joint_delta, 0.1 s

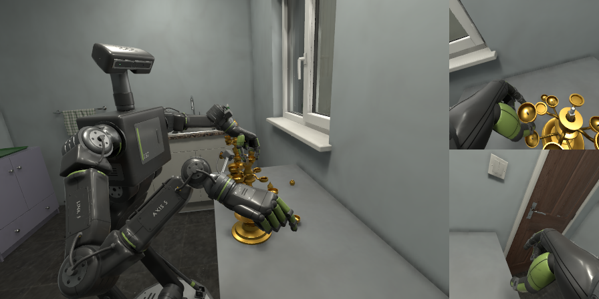R joints 29 40 -20 120 16 -79 59, 553 -261 250, 43 16 -89, 86 -38 35, 41, tips 15 8 124, 15 85 125, 6 43 74, -10 40 66, -22 39 60. L joints 76 43 -68 131 48 -102 111, 452 124 286, 17 -30 -94, -87 -49 0, 23, tips 14 -19 124, 14 -70 125, 7 -45 63, -10 -43 56, -22 -42 51. Torso joints 457. Base. Camera 555 -708 572, -23 93 -28, 97 22 -8

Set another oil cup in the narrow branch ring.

Rt500500500i500500500m500500500r500500499l500500500 L501495499494498500499485t501486497i502514497m500500500r500500500l500500500 B500500500
